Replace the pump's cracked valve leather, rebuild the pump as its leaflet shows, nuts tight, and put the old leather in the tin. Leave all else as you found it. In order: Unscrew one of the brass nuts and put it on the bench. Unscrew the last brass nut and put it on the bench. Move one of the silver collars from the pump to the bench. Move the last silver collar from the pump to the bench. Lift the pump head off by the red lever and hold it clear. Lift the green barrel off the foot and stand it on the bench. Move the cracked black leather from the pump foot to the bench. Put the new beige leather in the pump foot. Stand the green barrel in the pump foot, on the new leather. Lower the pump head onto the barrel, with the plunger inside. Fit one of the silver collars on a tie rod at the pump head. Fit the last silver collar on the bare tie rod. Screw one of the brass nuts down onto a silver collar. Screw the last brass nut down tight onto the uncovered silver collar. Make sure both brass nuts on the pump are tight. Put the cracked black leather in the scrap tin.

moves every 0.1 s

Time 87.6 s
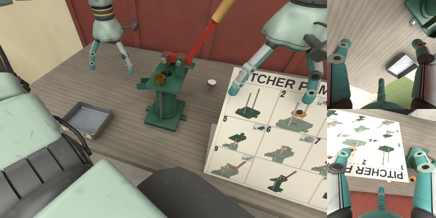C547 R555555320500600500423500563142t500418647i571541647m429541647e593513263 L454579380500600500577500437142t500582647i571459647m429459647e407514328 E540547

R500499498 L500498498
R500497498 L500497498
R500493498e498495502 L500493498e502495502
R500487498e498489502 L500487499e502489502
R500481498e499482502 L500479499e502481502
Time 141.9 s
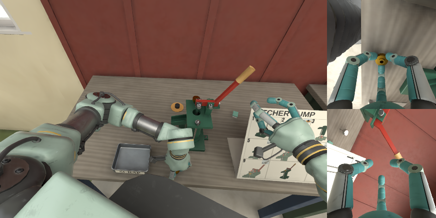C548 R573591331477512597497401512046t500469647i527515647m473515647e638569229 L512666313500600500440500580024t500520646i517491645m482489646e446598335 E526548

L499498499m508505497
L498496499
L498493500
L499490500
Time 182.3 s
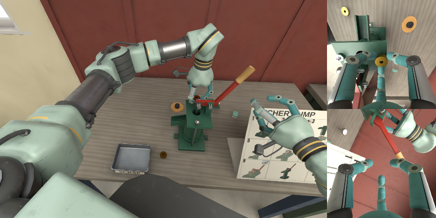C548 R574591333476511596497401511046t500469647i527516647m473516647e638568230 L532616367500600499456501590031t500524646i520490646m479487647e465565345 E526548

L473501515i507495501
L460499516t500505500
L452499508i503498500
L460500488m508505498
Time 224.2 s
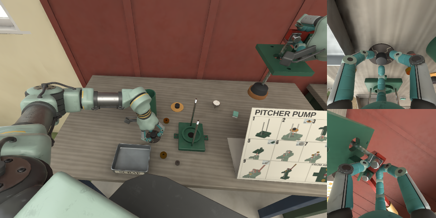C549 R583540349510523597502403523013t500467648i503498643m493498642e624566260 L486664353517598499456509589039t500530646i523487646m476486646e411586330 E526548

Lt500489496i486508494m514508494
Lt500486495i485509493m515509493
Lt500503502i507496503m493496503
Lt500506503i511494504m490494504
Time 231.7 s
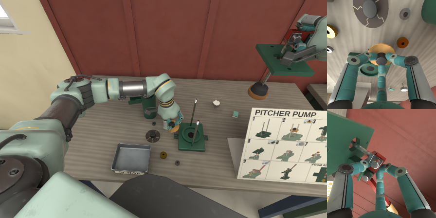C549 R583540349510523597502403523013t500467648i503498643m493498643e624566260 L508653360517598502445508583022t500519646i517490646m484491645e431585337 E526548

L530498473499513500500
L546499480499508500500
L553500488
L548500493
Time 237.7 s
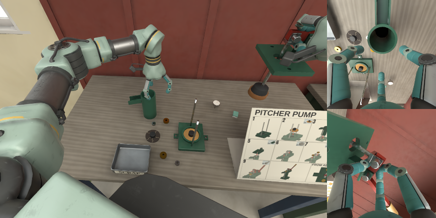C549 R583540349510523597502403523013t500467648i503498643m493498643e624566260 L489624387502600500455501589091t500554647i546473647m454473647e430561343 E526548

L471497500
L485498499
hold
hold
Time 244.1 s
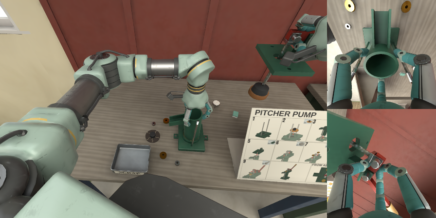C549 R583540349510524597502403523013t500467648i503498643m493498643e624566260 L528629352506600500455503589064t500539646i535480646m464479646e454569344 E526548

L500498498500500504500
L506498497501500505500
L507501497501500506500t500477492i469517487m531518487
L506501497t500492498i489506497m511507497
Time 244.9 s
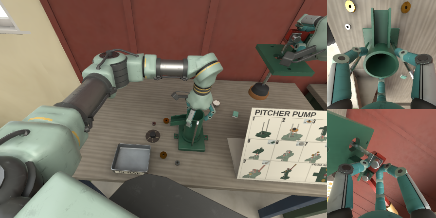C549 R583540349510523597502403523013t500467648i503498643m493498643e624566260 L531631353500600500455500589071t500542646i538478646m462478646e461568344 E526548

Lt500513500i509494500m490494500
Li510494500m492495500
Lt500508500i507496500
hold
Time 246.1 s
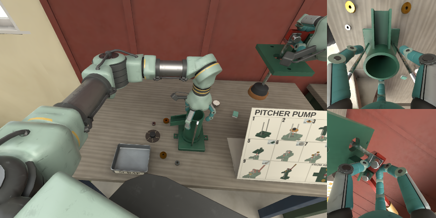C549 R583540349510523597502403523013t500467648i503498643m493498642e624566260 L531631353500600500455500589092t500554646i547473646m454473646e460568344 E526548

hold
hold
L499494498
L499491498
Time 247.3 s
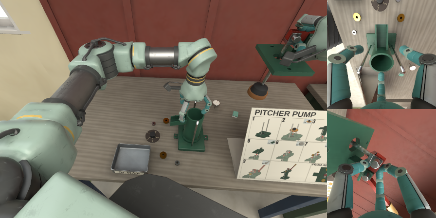C549 R583540349510523597502403523013t500467648i503498643m493498643e624566260 L524620353500600500455500589092t500554646i547473646m454473646e453561346 E526548

L458492501
L455496501
R497493497 L455500501
R495493497 L458501500
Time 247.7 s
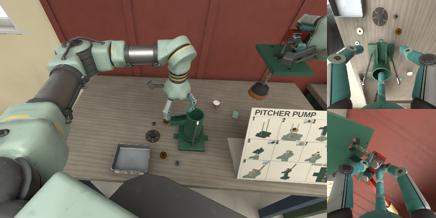C549 R583540349510523597502403523013t500467648i503498643m493498642e624566260 L508619354500600500455500589092t500554646i547473646m454473646e440560345 E526548

R491494498 L464500500
R487494498 L470500499
R481495498 L478499499
R476496499 L483499499
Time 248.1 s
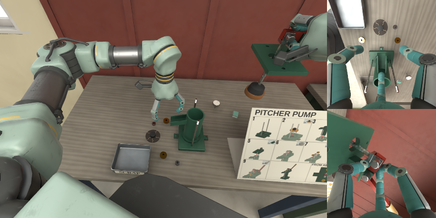C549 R579540349510523597502403523013t500467648i503498643m493498643e622566262 L499619354500600500455500589092t500554646i547473646m454473646e429560343 E526548

R469499500
R463502501 L495499498
R457506501500500501500
R453511501
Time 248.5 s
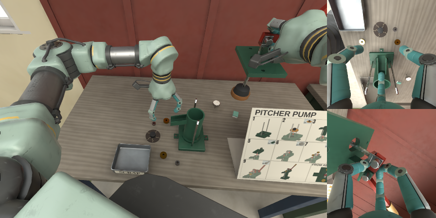C549 R567543351510524597502403524013t500467648i503498643m494498642e616566270 L497620354500600500455500589092t500554646i547473646m454473646e427560342 E526548

R451516501 L499498498
R451520501
R453523500499501500500
R457525500
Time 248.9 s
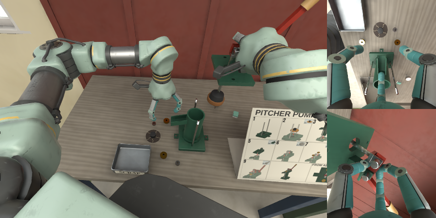C549 R550552352510525596503403524013t500467648i503498643m493498642e604571280 L497620354500600500455500589092t500554646i547473646m454473646e428560342 E526548

R462526500
R468526499500500500500e476521509
R475522498e485519504
R481517497e489514502
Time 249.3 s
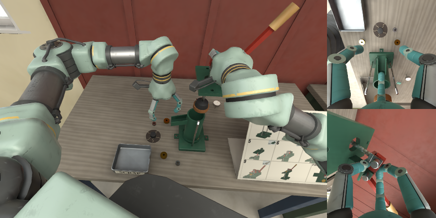C549 R540563353510525596503403525013t500467648i503498643m493498642e594580284 L498620354500600500455500589092t500554646i547473646m454473646e428560342 E526548

R487512497e492510501
R490508497e495507501
R494504497e499504500
R496500497e500501500
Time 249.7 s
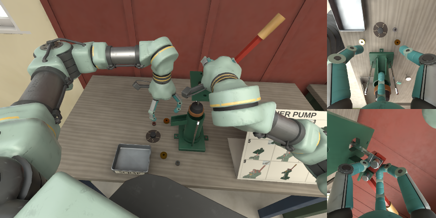C549 R536567353510525596503403525013t500467648i503498643m493498642e591583284 L498620354500600500455500589092t500554646i547473646m454473646e428560342 E526548

Re502499500
hold
R500494496
hold
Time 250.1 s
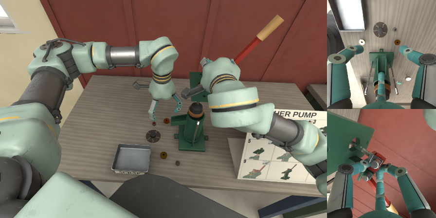C549 R536568353510525596503403525013t500467648i503498643m494498642e591584284 L498620354500600500455500589092t500554646i547473646m454473646e428560342 E526548

hold
hold
hold
R501494496 L501498498
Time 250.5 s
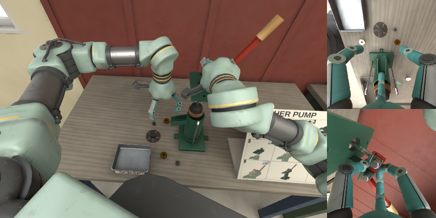C549 R536568353510525596503403525013t500467648i503498643m494498642e591584284 L498620354500600500455500589092t500554646i547473646m454473646e428560342 E526548

R502495496 L502498498
hold
L502497497
hold
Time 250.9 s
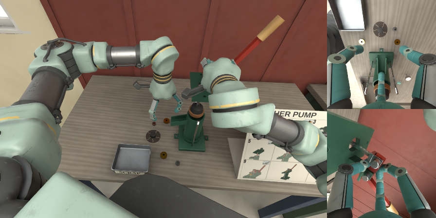C549 R536568353510525596503403525013t500467648i503498643m494498642e591584284 L498620354500600500455500589092t500554646i547473646m454473646e428560342 E526548

hold
hold
hold
R500495496
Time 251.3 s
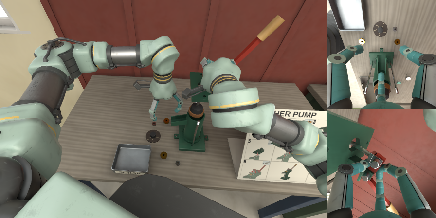C549 R536568353510525596503403525013t500467648i503498643m494498642e591584284 L498619354500600500455500589092t500554646i547473646m454473646e429560342 E526548

R501496495
hold
R501496496
R500496496
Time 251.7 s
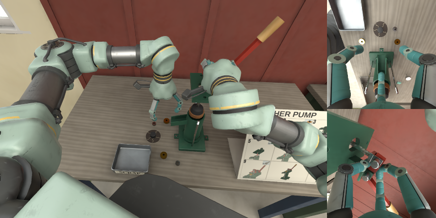C549 R536569353510525596503403525013t500467648i503498643m494498642e591585283 L498619354500600500455500589092t500554646i547473646m454473646e429560342 E526548

R500497495
R500498495
R500497496
R500498496
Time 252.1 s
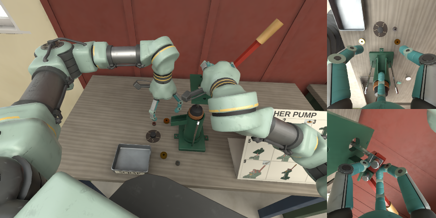C549 R536570352510525596503403525013t500467648i503498643m494498642e591585283 L498619354500600500455500589092t500554646i547473646m454473646e429560342 E526548

R500498497
R500499496
R500498496
R500497496
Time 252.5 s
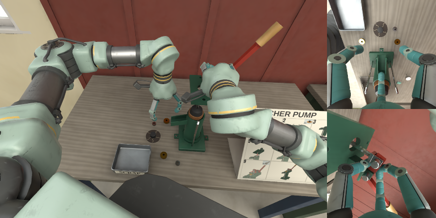C549 R536571352510525596503403525013t500467648i503499643m493498643e592586283 L498619354500600500455500589092t500554646i547473646m454473646e429560342 E526548

R500496496500500501500i471486471
hold
hold
hold
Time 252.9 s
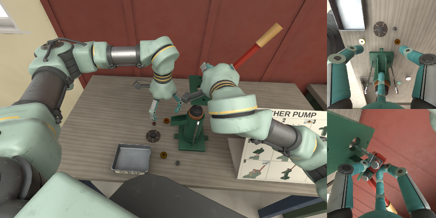C549 R536571352510525596504403525013t500467648i503499643m493498643e592587283 L498619354500600500455500589092t500554646i547473646m454473646e429560343 E526548

R500494497
R500492497
R500491497e503492502
R500490497
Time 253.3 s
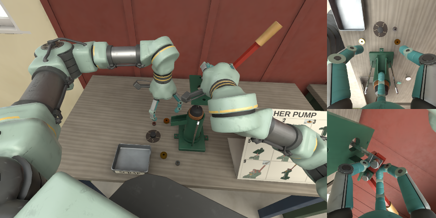C549 R536571352510526596504403525013t500467648i503498643m494498642e592586283 L498619354500600500455500589092t500554646i547473646m454473646e429560342 E526548

R500489497
R500489496
R500488496
R500489496
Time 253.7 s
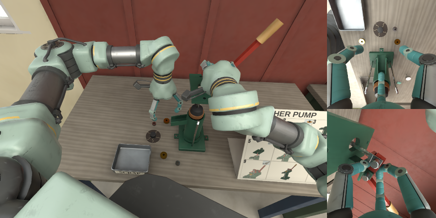C549 R536569352510526596504403525013t500467648i503498643m494498642e592585283 L498619354500600500455500589092t500554646i547473646m454473646e429560342 E526548

R500490496
hold
hold
hold
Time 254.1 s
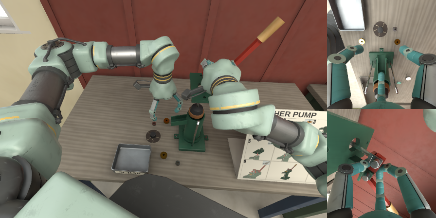C549 R536569352510526596504403525013t500467648i503498643m494498642e591585283 L498619354500600500455500589092t500554646i547473646m454473646e429560342 E526548

hold
hold
hold
hold
hold
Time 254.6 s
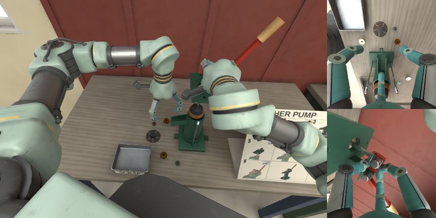C549 R536569352510525596504403525013t500467648i503498643m494498642e591585283 L498619354500600500455500589092t500554646i547473646m454473646e429560342 E526548

hold
hold
hold
hold
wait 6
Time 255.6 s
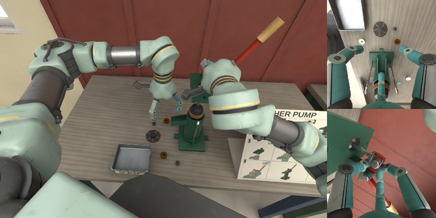C549 R536569352510526596504403525013t500467648i503498643m494498642e591585283 L498619354500600500455500589092t500554646i547473646m454473646e429560342 E526548

R501494497
R501495497
R501496497
hold
R501496497
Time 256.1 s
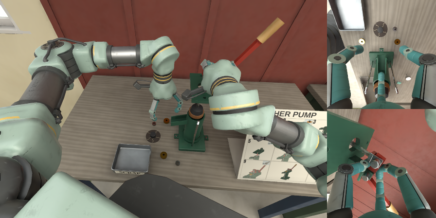C549 R536569353510526596504403525013t500467648i503498643m494498642e592585283 L498619354500600500455500589092t500554646i547473646m454473646e429560342 E526548

R501495497
R501496497
R500497497
R500498497
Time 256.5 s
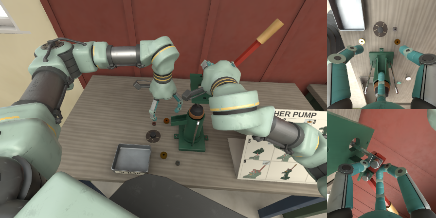C549 R537570353510526596504403525013t500467648i503498643m494498642e592585283 L498619354500600500455500589092t500554646i547473646m454473646e429560342 E526548

R500499496
R501499496
R501498496
hold
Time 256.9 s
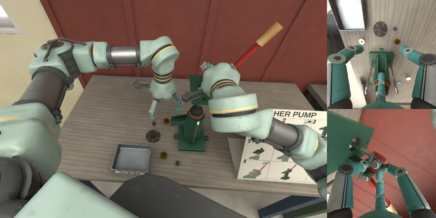C549 R537571353510525596504403525013t500467648i503499643m493498642e592586282 L498619354500600500455500589092t500554646i547473646m454473646e429560342 E526548

R500496497
hold
hold
hold
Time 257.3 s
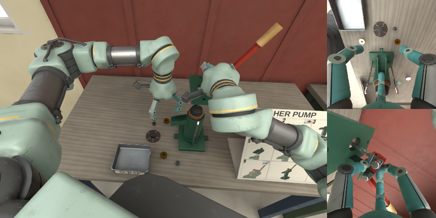C549 R537571353510525596504403525013t500467648i503499643m493498643e592586283 L498619354500600500455500589092t500554646i547473646m454473646e429560342 E526548

R500494497
R500492496
R500491496
R500490496
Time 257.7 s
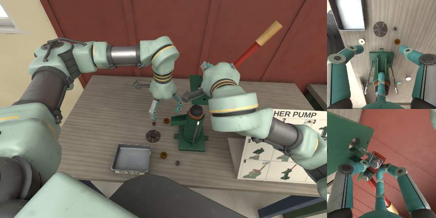C549 R537571353510526596504403525013t500467648i503498643m494498642e592586282 L498620354500600500455500589092t500554646i547473646m454473646e429560342 E526548

R500489497
R500489496
R500489496
R500489496e503492502
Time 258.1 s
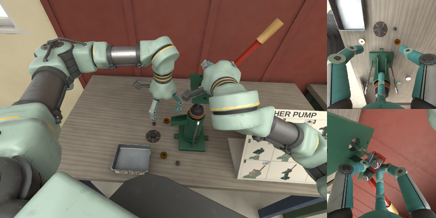C549 R537570353510526596504403525013t500467648i503498643m494498642e592585283 L498619354500600500455500589092t500554646i547473646m454473646e429560342 E526548

Re502492502
R500491497
hold
hold
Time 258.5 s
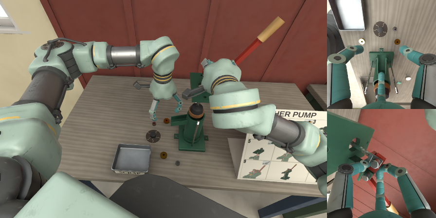C549 R537569353510526596504403525013t500467648i503498643m494498642e592584283 L498620354500600500455500589092t500554646i547473646m454473646e429560342 E526548

hold
hold
hold
hold
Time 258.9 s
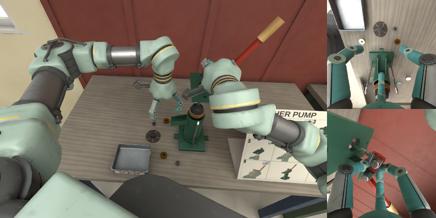C549 R537569353510525596504403525013t500467648i503498643m494498642e592584283 L498620354500600500455500589092t500554646i547473646m454473646e429560342 E526548

hold
hold
hold
hold
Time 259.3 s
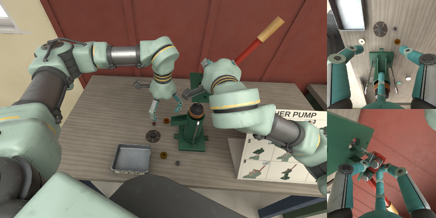C549 R537569353510526596504403525013t500467648i503498643m494498642e592584283 L498620354500600500455500589092t500554646i547473646m454473646e429560342 E526548

hold
hold
hold
hold
hold
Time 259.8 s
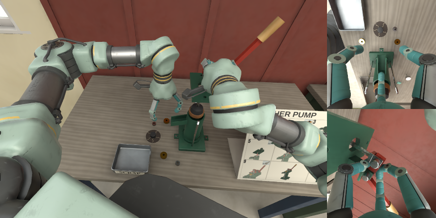C549 R537569353510526596504403525013t500467648i503498643m494498642e592584283 L498620354500600500455500589092t500554646i547473646m454473646e429560342 E526548

hold
hold
hold
hold
R501495496
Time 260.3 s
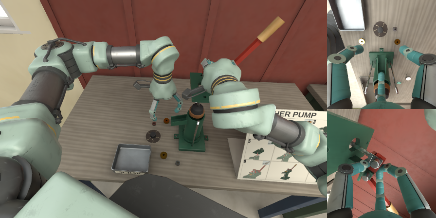C549 R537569353510526596504403525013t500467648i503498643m494498642e592584283 L498620354500600500455500589092t500554646i547473646m454473646e429560342 E526548

hold
R501496495
R501496496
R501496496
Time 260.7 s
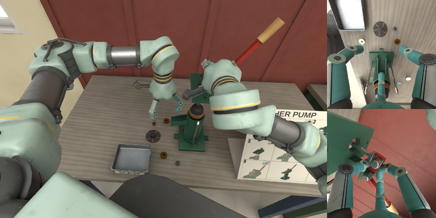C549 R537569353510526596504403525013t500467648i503498643m494498642e592585283 L498620354500600500455500589092t500554646i547473646m454473646e429560342 E526548

R501496496
R501496496
R500497496
R500498496
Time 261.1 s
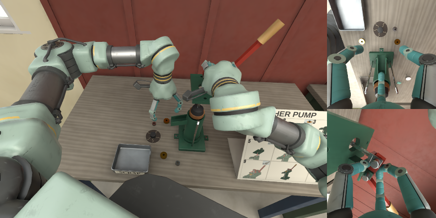C549 R537570353510526596504403525013t500467648i503498643m494498642e592585283 L498620354500600500455500589092t500554646i547473646m454473646e429560342 E526548

R500498496
R501498496
R501498496
hold
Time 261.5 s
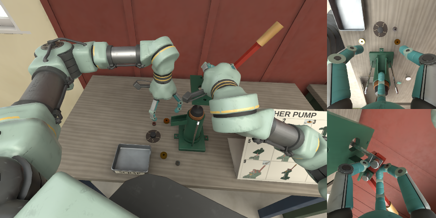C549 R537571353510526596504403525013t500467648i503498643m494498642e593586282 L498620354500600500455500589092t500554646i547473646m454473646e429560342 E526548

hold
R500494497
hold
hold
R500505496
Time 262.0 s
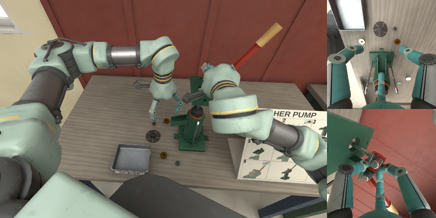C549 R537572353510526596504403525013t500467648i503498643m494498642e592586282 L498620354500600500455500589092t500554646i547473646m454473646e429560342 E526548

R500516496501500499500e506507493
R500528496e507512490
R500530497e507512490
R500530498e506512490
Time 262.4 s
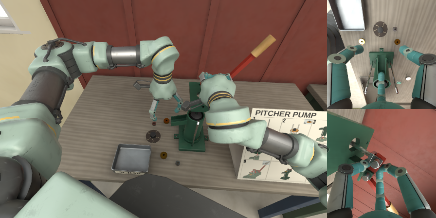C549 R537581353510525596503403525013t500467648i503498643m494498642e594590279 L498620354500600500455500589092t500554646i547473646m454473646e429560342 E526548

R499530498500500499500e505511491
R499525497e504509492
R499520497e503508493
R500510497e503504496
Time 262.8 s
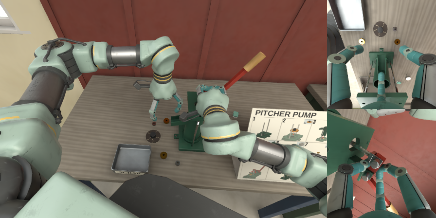C549 R536592353510526596502403526013t500467648i503498643m494498642e595595276 L498620354500600500455500589092t500554646i547473646m454473646e429560342 E526548

R501502497e502501498
Re502498500
hold
hold
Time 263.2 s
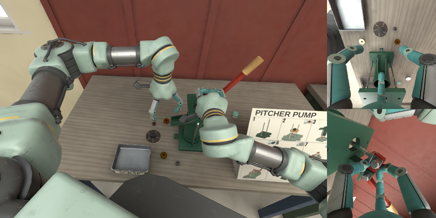C549 R537595353510526596502403525013t500467648i503498643m494498642e595596275 L498620354500600500455500589092t500554646i547473646m454473646e428560342 E526548

hold
hold
hold
R500493497
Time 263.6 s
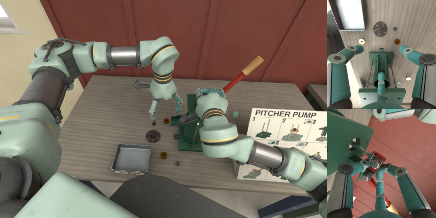C549 R537595353510526596502403525013t500467648i503498643m494498642e595596275 L498620354500600500455500589092t500554646i547473646m454473646e429560342 E526548

hold
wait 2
R500494496501500500500
R500494495502501501500
hold
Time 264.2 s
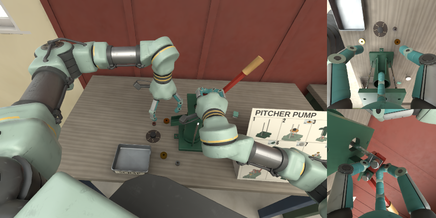C549 R537594352511525596503403525013t500467648i503498643m494498642e595597275 L498620354500600500455500589092t500554646i547473646m454473646e429560342 E526548

R501495495
R501495496
R501496496
R500497497
